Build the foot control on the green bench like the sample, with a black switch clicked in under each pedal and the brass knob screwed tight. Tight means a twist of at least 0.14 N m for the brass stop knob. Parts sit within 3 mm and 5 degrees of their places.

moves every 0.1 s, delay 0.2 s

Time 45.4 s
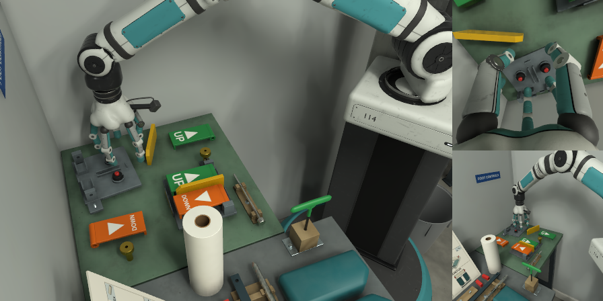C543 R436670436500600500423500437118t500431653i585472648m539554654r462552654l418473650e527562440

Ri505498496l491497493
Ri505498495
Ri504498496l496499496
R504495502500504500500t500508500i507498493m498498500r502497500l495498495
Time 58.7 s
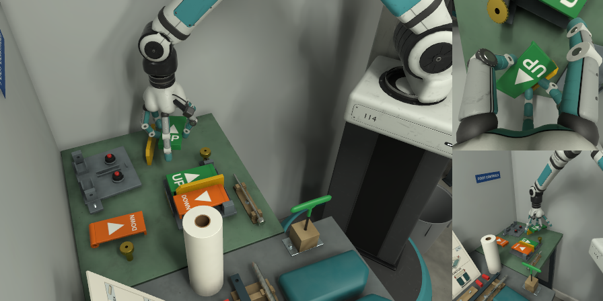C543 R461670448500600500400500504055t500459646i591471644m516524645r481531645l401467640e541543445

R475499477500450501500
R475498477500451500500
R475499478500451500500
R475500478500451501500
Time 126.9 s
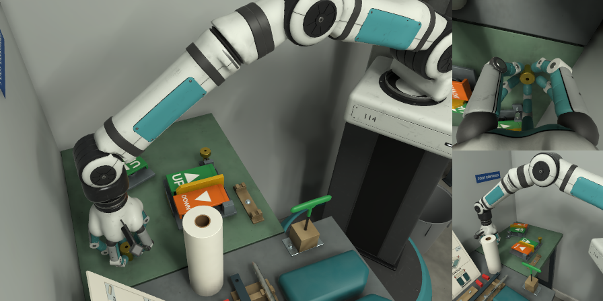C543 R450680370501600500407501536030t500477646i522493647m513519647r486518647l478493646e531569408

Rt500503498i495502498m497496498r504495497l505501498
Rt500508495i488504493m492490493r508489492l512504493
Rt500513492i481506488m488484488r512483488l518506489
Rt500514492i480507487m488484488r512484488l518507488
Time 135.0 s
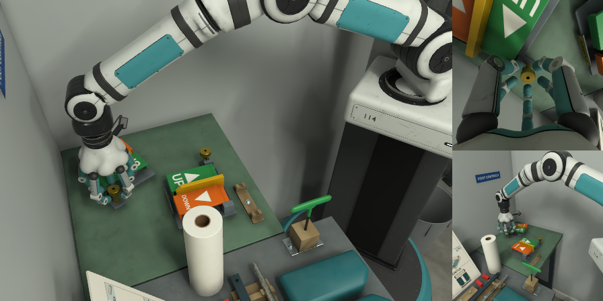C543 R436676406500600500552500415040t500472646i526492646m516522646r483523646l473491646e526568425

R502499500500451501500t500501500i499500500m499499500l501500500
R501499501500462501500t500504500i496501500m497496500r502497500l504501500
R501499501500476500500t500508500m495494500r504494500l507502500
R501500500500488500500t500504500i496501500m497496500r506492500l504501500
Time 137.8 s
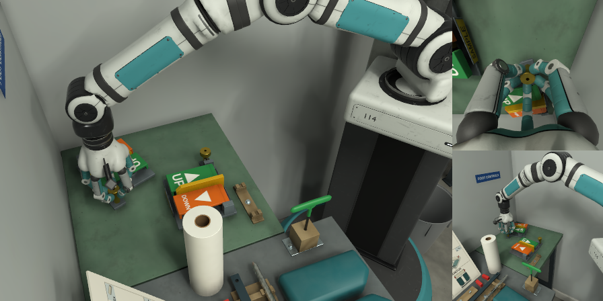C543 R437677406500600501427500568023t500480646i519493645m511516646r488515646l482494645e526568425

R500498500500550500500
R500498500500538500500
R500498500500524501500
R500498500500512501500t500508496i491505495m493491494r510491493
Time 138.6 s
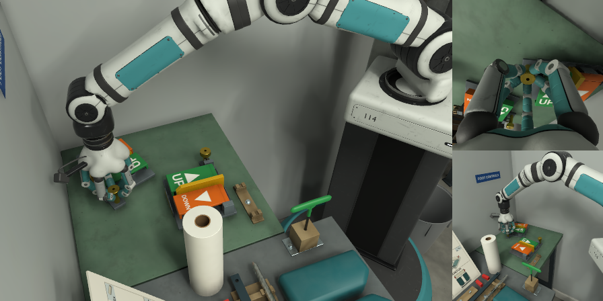C543 R437677406500600500510500600023t500481645i519493645m512516646r488515646l482494645e526568425

hold
R500496500t500505498i493504497m495493496r507493495l507502497
R500494500500498500500t500501499i498501499m498498499r502498499l502501499
R500495501500492500500t500499500i500500499m500501500r500501500l499500500
R500496501500482501500i500500499
R500496501499467501500t500499500i501500500m501500500r500501500
R501497501500454500500i501499500r500500499l500500499
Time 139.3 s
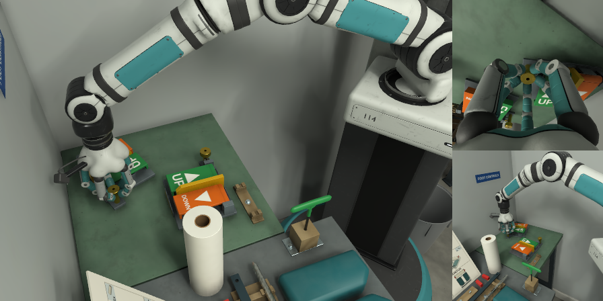C543 R436676406500600500501500600026t500479646i520493645m512518646r487517647l480494646e526568425

R501498501500449500500t500497499i504499500m502502499r499502499l497499499
R501499500500448500500t500494500i505498501m503504500r497505500l495499500
R501499501500448500500i505499501l494499501
R502499500500448500500m503503501l496499501
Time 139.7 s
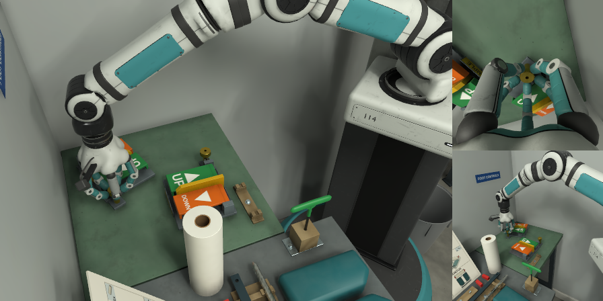C543 R436675406500600500437500578029t500477645i522493645m513518646r486518646l478493645e526568426

R502499500500448500500t500499501
R501499500500448500500i501500500
R501499500500448500500r500501500
R501499501500448500500m500501500
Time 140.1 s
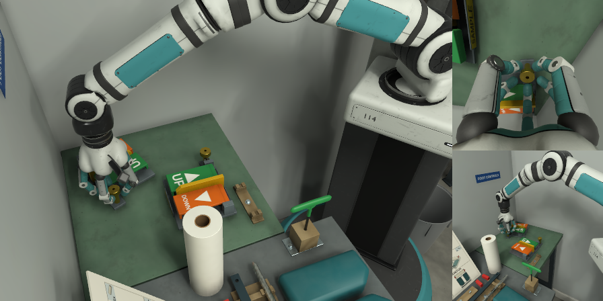C543 R436676406500600500400500499039t500472647i526492646m516522646r484522647l473492646e526568426

R502499501500448500500
R502498500500448500500
R501498500500448501500
R501499500500448501500
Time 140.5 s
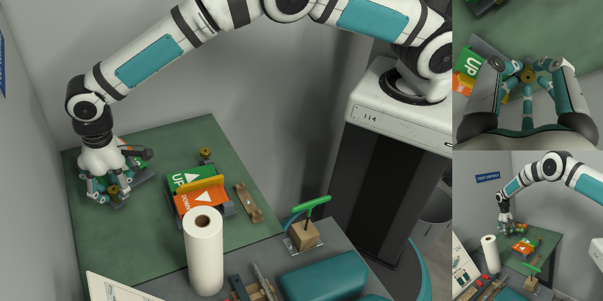C543 R436676406500600500424500435039t500472647i526492646m516522646r484523647l473492646e526568426

R501499500500448500500
R501498500500448500500
R501498500500448500500
R502499501500448500500
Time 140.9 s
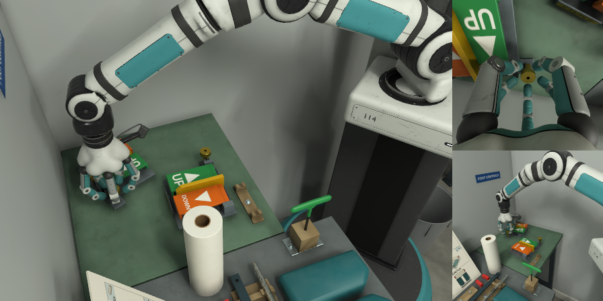C543 R436676406500600500504500400040t500472647i526492646m516523646r484523647l473492646e526568426

R502499501500448501500
R501499500500448501500
R501498500500448500500
R501499500500450500500t500502500i499500500m499499500r501499500l501500500
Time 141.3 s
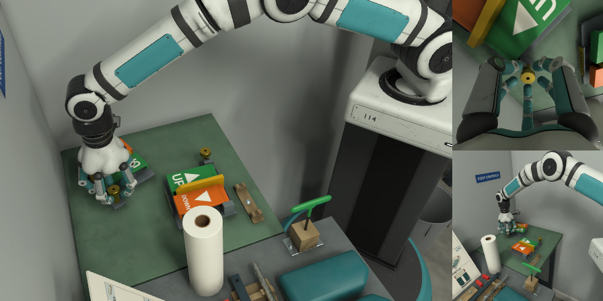C543 R436676406500600500568500426040t500472647i526492646m516523646r484523647l473492646e526568426

R501499500500462501500t500505500i496501500m497496500r503496500l504501500
R501500500500476501500t500505500i493502500l507502500
R501499500500488500500t500505500i496501500m497496500r503496500
R501499501500498500500t500505500i496501500m497496500r503496500l504501500
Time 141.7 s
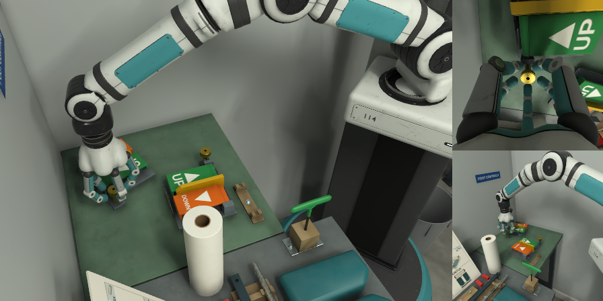C543 R436676406500600500598500482034t500476647i524492646m515521647r485521647l475492646e526568426

R502500501500508500500t500504500i496501500m497496500r503496500l504501500
R502501500500518500500t500502499i497501499m498497498r502497498l503501499
R501501500500533500500t500504497i494502497m496494496r504494496l507502497
R501501500500546500500t500508495i490504493m493491493r506490493l511503493
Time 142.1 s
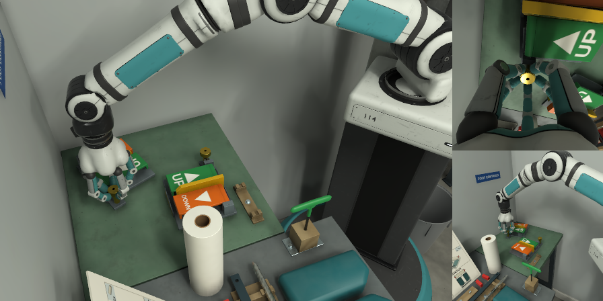C543 R436676406500600500598500480026t500480647i519493647m512517647r488518647l480494647e526568426

R501500500500551500500t500508495i489504493m492491493r506489493l511503493
R501499500500552500500m492491494r506490494l511503494
R501499500500552500500i490504495l510503495
R501499500500552500500
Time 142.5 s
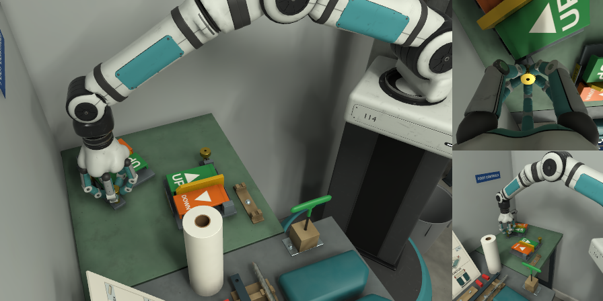C543 R436676406500600500563500422023t500481645i518493645m512516645r489517645l482494645e526568426

R501499500500552500500
R501499500500552500500
R501499500500552500500
R500499500500553500500
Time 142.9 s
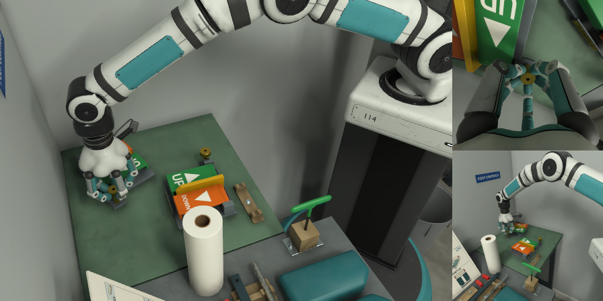C543 R436677406500600500488500401023t500481645i518493645m512516645r489516645l482494645e526568426

R500498500500553500500
R500498500500552500500i489505494m491493495r505491495l510503495
R500499500500552501500
R500499501500552501500
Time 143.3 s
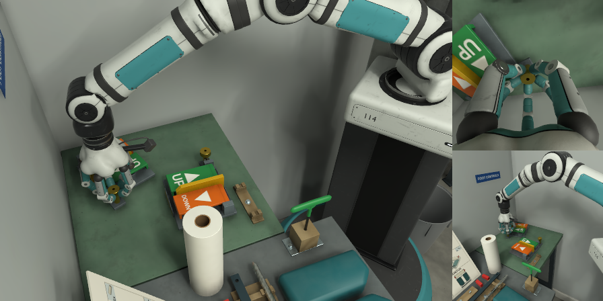C543 R437677406500600500420500440023t500481645i518493645m512515645r489516645l482494645e526569425

R500498501500552500500
R500498501500552500500
R500499501500552501500
R500498501500552501500
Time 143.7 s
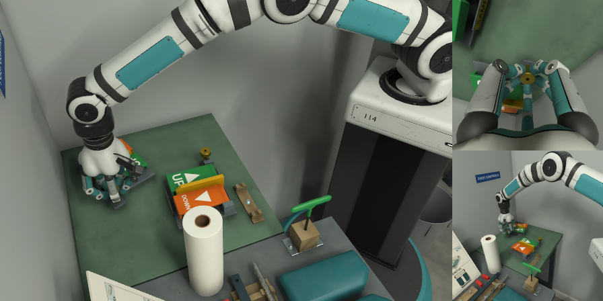C543 R437677406500600500403500525023t500481645i518493645m512516645r488516645l482493645e526569425

R500498501500552500500
R500498501499553500500
R501498501500553501500
R501498501500550501500
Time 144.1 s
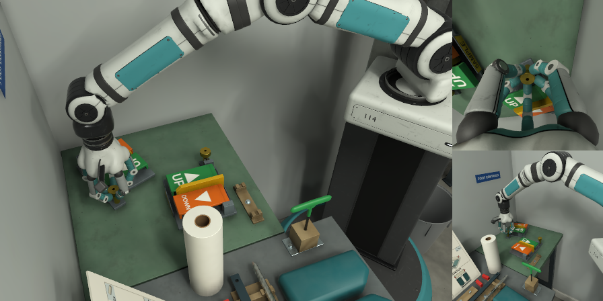C543 R436677406500600500451500587023t500481645i518493645m511516645r488516645l481493645e526569425

R501498501500538500500
R501498501500524500500i490504495m493492495l512504494
R501498501500511500500
R501498501500503501500
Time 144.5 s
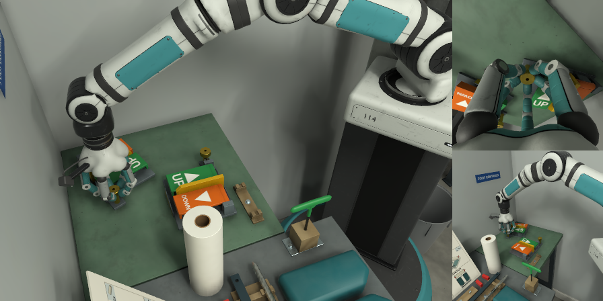C543 R436677406500600500504500600023t500481645i518494645m511516645r488516645l481493645e526568425

hold
R501498501500500500500
hold
hold
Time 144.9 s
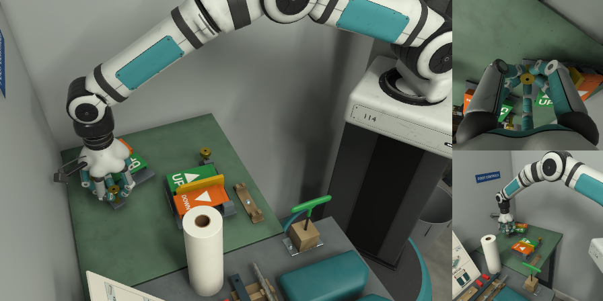C543 R436677406500600500510500600023t500481645i518493645m511516645r488516645l481493645e526568425

R501496501t500506498i492503496m495494497r504493497l509503496
R501495501500498500500t500502499i497501499m498498499r501498499l503501499
R501495501500492500500t500500499i501500500m500500499r500500499l500500499
R501496501500482501500t500500499m500501500r500501500l500500499
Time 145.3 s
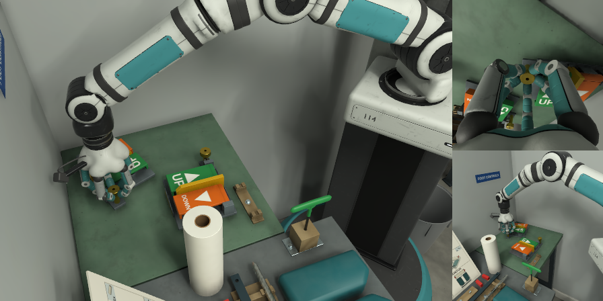C543 R436676406500600500509500600024t500480646i518493646m512516646r488516646l481493646e526568426

R501497501500467501500t500500499l500501499
R501498500500454500500t500499500i501500500m501501500r500501500l500501500
R501499500500449500500t500498500i503499500m502502500r498502500l498500500
R501499501500448500500t500495500i506498500m504504500r497504500l495499500
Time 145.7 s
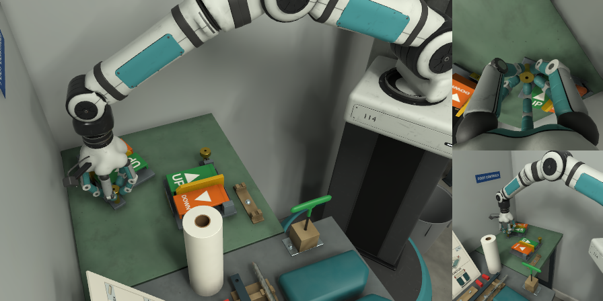C543 R436676406500600500462500593027t500478646i520493646m512517646r487517646l479492646e526568426

R502499501500448500500t500495500m503504500l494499500
R502499500500448500500m503504501r498503501l496500501
R501499500500448500500t500498501r499502501
R501499500500448500500i501500501
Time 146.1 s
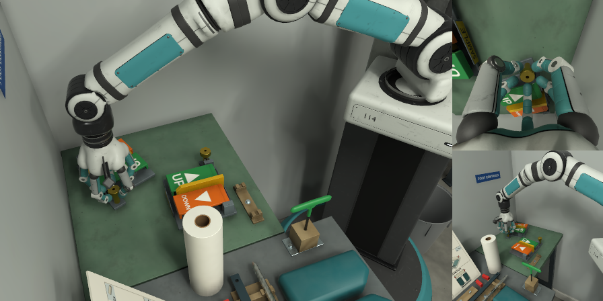C543 R436676406500600500407500538037t500473646i525492646m515521646r484521646l474491646e526568426

R501499500500448500500
R502499500500448500500
R502499500500448500500
R501498500500448501500
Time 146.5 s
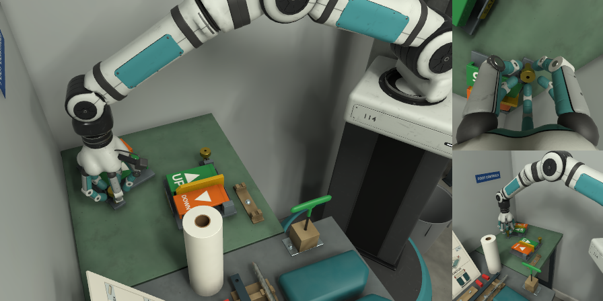C543 R436676406500600500408500460039t500472647i526491647m516522647r484522647l474492647e526568426

R501498500500448501500
R501498500500448500500
R501499500500448500500
R501499500500448500500
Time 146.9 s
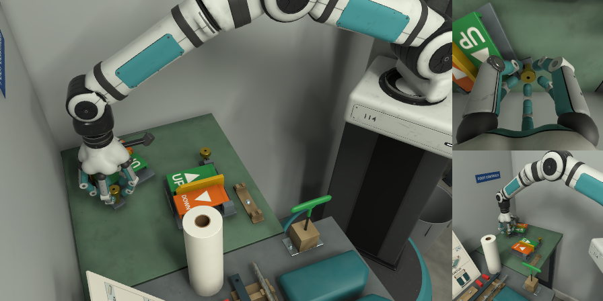C543 R436676406500600500465500406039t500472647i526491647m516522647r484522647l474492647e526568426

R502499501500448500500
R502499501500448501500
R501498500500448501500
R501498500500448500500
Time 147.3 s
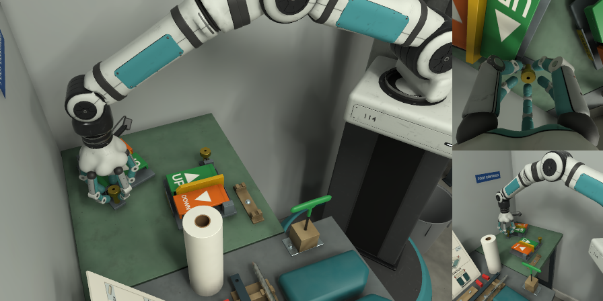C543 R436676406500600500543500410039t500472647i526491647m516522647r484522647l474492647e526568426

R501499500500448500500
R501499500500450501500t500502500i498501500m499499500r501499500l502500500
R501499500500462501500t500505500i495502500m497496500r503496500l505501500
R502500500500476500500t500505500i495502500
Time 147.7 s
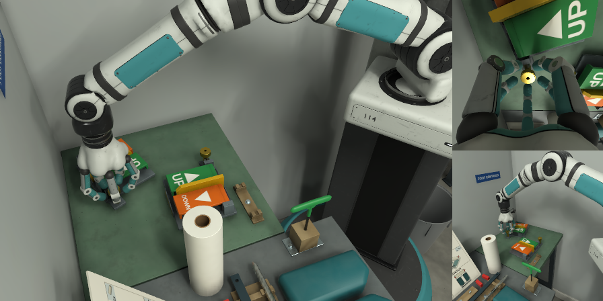C543 R436676406500600500596500473038t500473647i525492647m516522647r484521647l474492647e526568426

R501500501500488500500t500505500i495502500m497496500r503496500l505502500
R501499501500498500500t500505500i494502500m497496500r503496500l505502500
R501499500500508500500t500505500m497496500r503496500l505502500
R501500500500518500500t500502498i496501497m498497497r503496497l504501497
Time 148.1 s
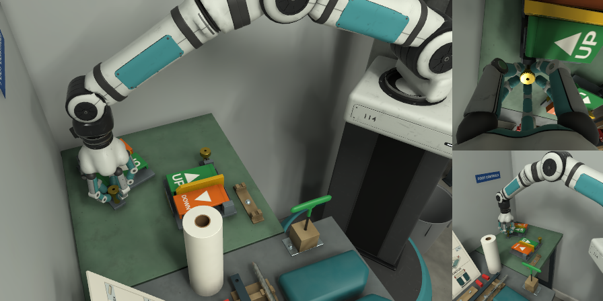C543 R436676406500600500599500487027t500480647i519494647m513517647r487518647l480493647e526568426

R501501500500533500500t500504497i492502495m495494495r505492495l508502495
R501501500500546500500t500506496i490504494m493492494r506490494l510503494
R501499500500551500500t500505497i492504495m494494496r505492495l508502496
R501499500500552500500t500505497i490504494m493493495r505491494l509502495
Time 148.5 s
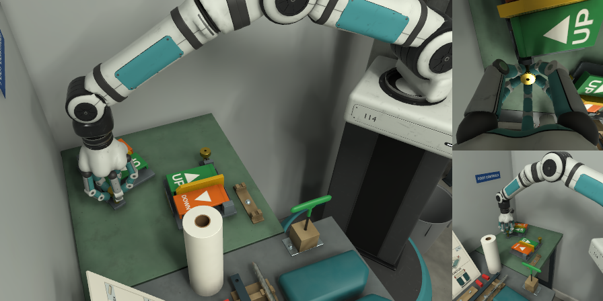C543 R436677406500600500583500444024t500481645i518494646m513516646r489517646l481494646e526569426

R501499500500552500500t500506497i489504494m492492495r506490494l510503495
R501498500500552500500r506489494l511503495
R501498500500552500500i489505494
R500498501500552500500
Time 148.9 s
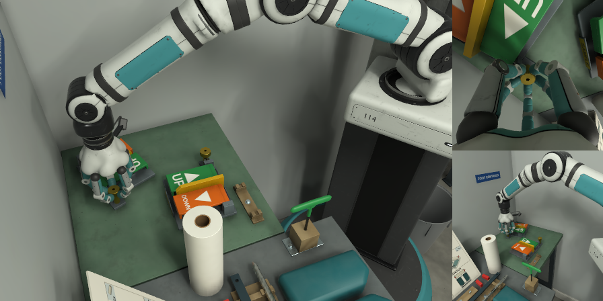C543 R437677406500600500518499402023t500481645i518494646m512516645r489517646l482494646e526568426

R500498501500552500500
R500498500501553500500
R500498500501553500500
R500498501500552501500
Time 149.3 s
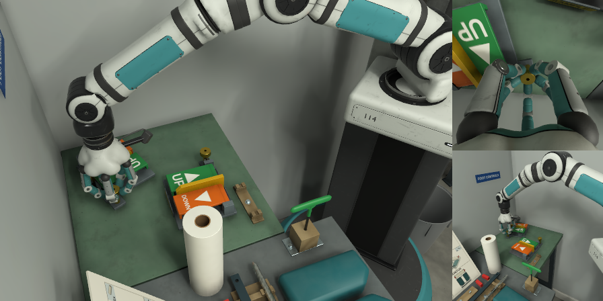C543 R437677406500600500442500419023t500481645i518494646m512515645r489516646l482494646e526569425

R500498501500552501500
R500498501500552500500
R500498501500552500500
R500498501500552501500
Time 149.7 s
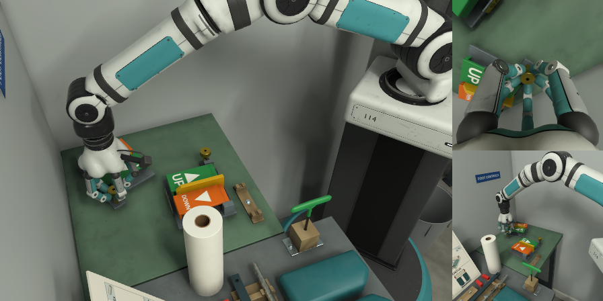C543 R437677406500600500401500485023t500480645i518494646m512515645r488516646l482493646e526569425

R501498501500552501500
R501498501499552501500
R500498501499552500500
R500498501500553500500
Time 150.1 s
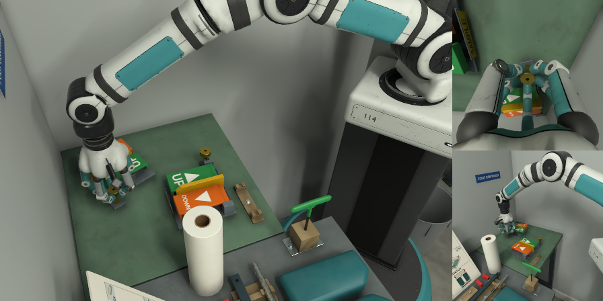C543 R436677406500600500420500561023t500480645i518494646m512515645r488516646l482493646e526568425

R501498501500553500500
R501498501500550500500t500507496r506491495l511505493
R501498501500538500500
R501498501500524501500
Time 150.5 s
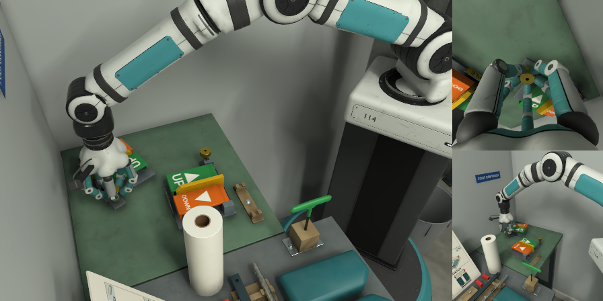C543 R436677406500600500487500599023t500480645i518494646m512515645r488516646l481493646e526569426

R501498501500511501500
R501498501500503500500
hold
hold
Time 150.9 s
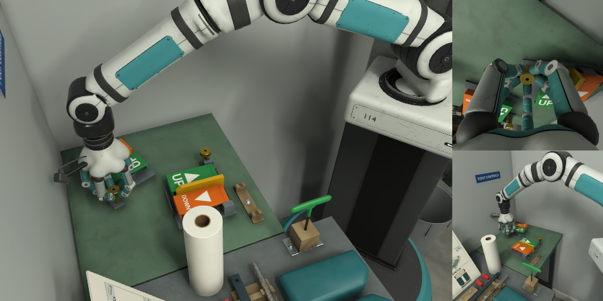C543 R436677406500600500510500599023t500481645i518494646m512515645r488516646l481493646e526568426

R501496501t500504498i495503497m497496497r503495497l506502497
R501495501500498500500t500501500i499500500m500499500r500499500l501500500
R501495501500492500500t500499500i501500500m500501500r500501500l499500500
R501496501500482501500m500501500r500501500
R501497501500467501500t500500499i501500499r500501499l500501499
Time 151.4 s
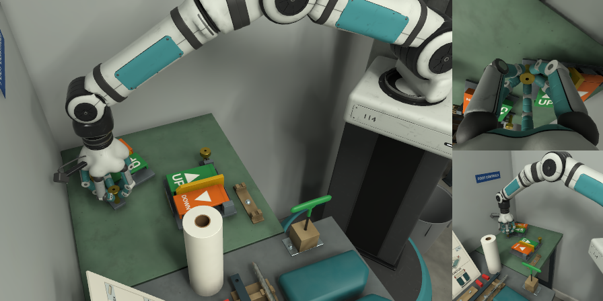C543 R436676406500600500505500600026t500479646i519493646m512516646r487517646l480492646e526568426

R502498500500454500500t500500499m501501500l500500499
R502499500500449500500t500496499i504498500m503504500r497504500l496499499
R501499500500448500500i505498500
R501499500500448500500
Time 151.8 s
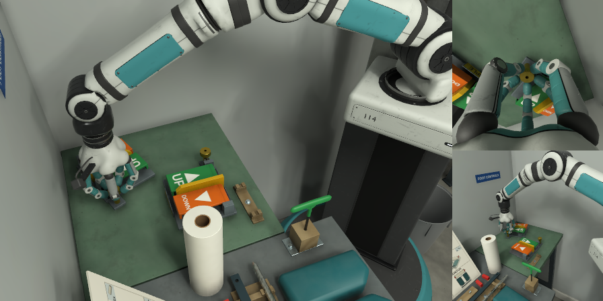C543 R436676406500600500445500584029t500477645i521493646m513517646r487518646l479492645e526568426

R501499500500448500500t500498501m502502501r499502501l498500501
R502499500500448500500i502500501m501502501l498500501
R502499500500448501500t500499501m501502501r499502500
R501499500500448501500t500499501
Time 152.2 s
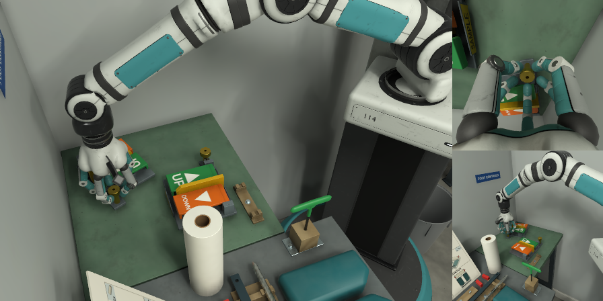C543 R436676406500600500402500519037t500473646i525491646m516521646r484521647l475491646e526568426

R501498500501448500500i501500500
R501498501501448500500
R501499500500448500500
R501499500500448500500
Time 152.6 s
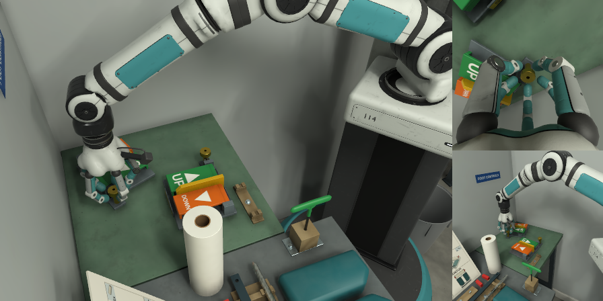C543 R436676406500600500418500443039t500472647i526492646m516522647r484523646l474491646e526568426

R501499500500448500500
R502498500500448500500
R502498501500448500500
R501498501500448500500
